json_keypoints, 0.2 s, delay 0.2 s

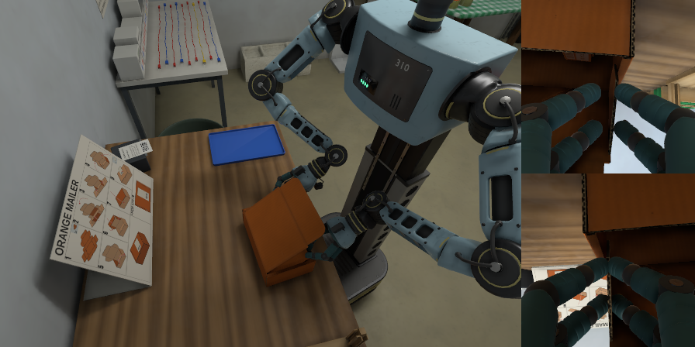R 353 -59 116, 79 -14 -59, 22 97 6, 0, tips 18 -6 130, 19 7 131, -19 8 130, -19 -5 130. L 378 149 123, 79 -15 -59, 14 99 -6, 10, tips 19 13 131, 19 -14 131, -19 -13 131, -19 13 131. Base. Camera 680 408 897, -31 -57 -76, -88 48 0
{"right": {"points": [257.8, -41.9, 187.0, 350.9, -68.8, 115.4, 355.2, -49.3, 116.5], "thumb": [18.2, -5.8, 130.1], "index": [18.6, 6.6, 130.6], "middle": [-18.6, 7.8, 130.2], "ring": [-18.6, -4.7, 130.2]}, "left": {"points": [282.4, 166.5, 194.3, 379.8, 164.0, 122.6, 375.5, 133.9, 124.3], "thumb": [18.6, 12.9, 131.0], "index": [18.6, -13.7, 130.8], "middle": [-18.6, -12.7, 131.3], "ring": [-18.6, 13.3, 131.2]}, "base": [0.0, 0.0, 0.000]}

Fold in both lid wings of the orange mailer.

{"right": {"points": [258.0, -41.7, 186.5, 351.1, -69.0, 115.2, 355.5, -49.4, 116.3], "thumb": [18.3, 15.3, 118.1], "index": [18.6, -25.4, 107.6], "middle": [-18.6, -24.0, 107.8], "ring": [-18.6, 25.5, 108.4]}, "left": {"points": [248.0, 189.6, 213.2, 351.1, 192.0, 147.8, 351.4, 148.7, 162.6], "thumb": [18.6, 20.8, 130.5], "index": [18.6, -21.3, 130.6], "middle": [-18.6, -20.7, 131.3], "ring": [-18.6, 21.2, 130.7]}, "base": [0.0, 0.2, 0.000]}
